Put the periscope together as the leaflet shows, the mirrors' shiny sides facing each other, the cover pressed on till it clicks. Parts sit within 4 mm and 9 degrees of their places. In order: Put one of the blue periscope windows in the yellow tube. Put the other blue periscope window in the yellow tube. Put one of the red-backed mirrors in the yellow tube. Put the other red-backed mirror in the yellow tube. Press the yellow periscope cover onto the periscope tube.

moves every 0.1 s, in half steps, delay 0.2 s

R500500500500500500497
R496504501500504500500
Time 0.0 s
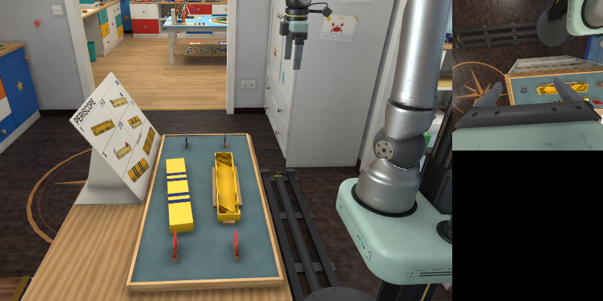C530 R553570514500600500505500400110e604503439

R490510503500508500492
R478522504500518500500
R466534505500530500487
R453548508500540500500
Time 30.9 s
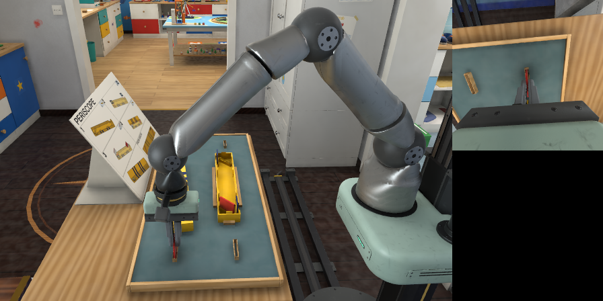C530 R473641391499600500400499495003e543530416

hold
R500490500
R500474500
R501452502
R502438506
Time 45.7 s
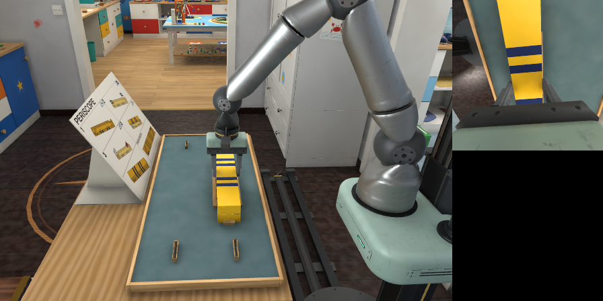C530 R502638457500600500400500496057e564514442

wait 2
R500522500
R500516500
R500508500
R500500500
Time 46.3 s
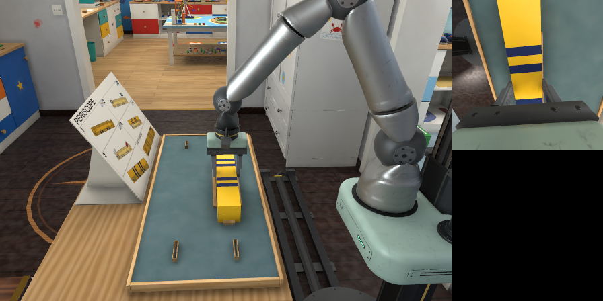C530 R502638457500600500400500496057e563514442

R500496500
R500492500
hold
hold
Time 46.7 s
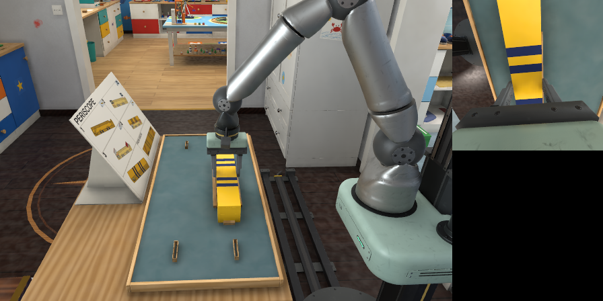C530 R502638457500600500400500496057e564514442

hold
R500502500
R500506500500500500519
hold
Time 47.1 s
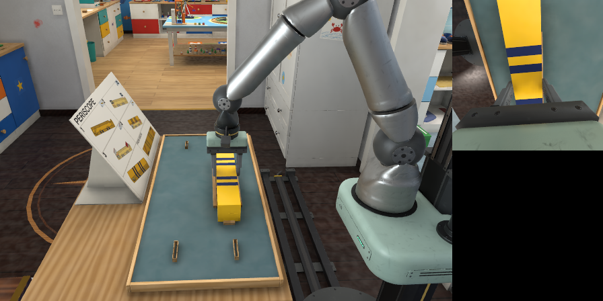C530 R502637457500600500400500496057e564514442

hold
hold
hold
R500492500
R500482500
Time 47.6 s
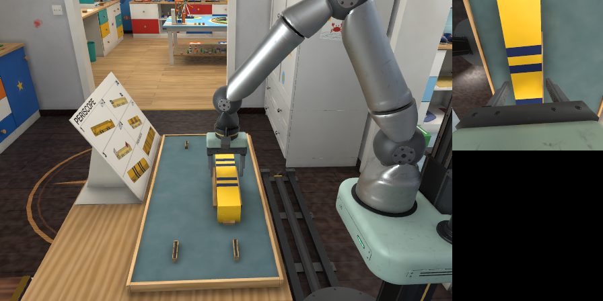C530 R502638457500600500400500496076e564514442

R500464500
R500450500
R500442500
R500446500
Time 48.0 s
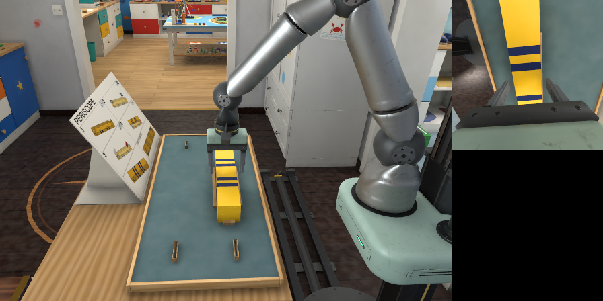C530 R502633457500600500400500496076e567513442

R500454500
R500464500
R500476500
R500486500
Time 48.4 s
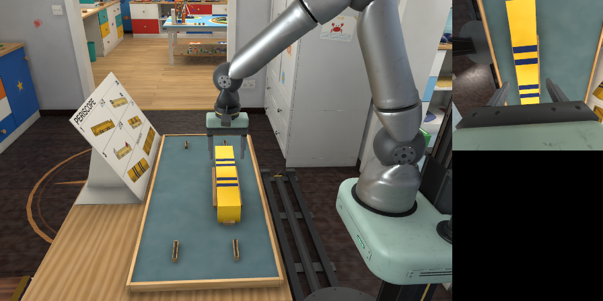C530 R502621457500600500400500496076e573509440

hold
hold
R500500500
hold
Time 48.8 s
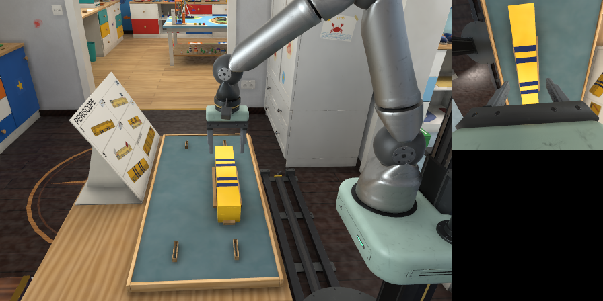C530 R502618457500600500400500496076e575509440

hold
hold
hold
hold
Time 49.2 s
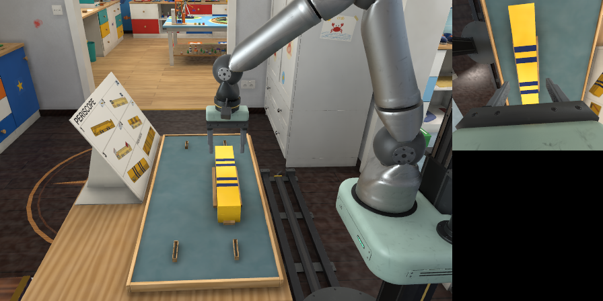C530 R502618457500600500400500496076e575509440

hold
hold
hold
hold
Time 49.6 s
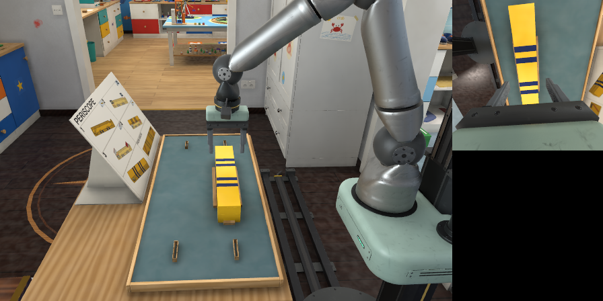C530 R502618457500600500400500496076e575509440

done
